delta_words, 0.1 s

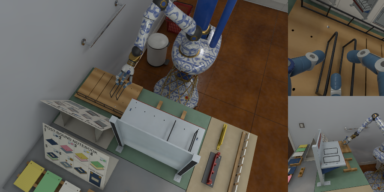R -150 1170 733, -44 65 -62, -81 1 59, 39, tips 0 -28 147, 24 14 147, -24 14 147. Base. Camera 1264, 0 88 48, 100 -1 0

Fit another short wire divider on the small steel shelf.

R left 8 down 25 near 8 tipaway 0 close 10t500505500i495497500m505497500 B500500500
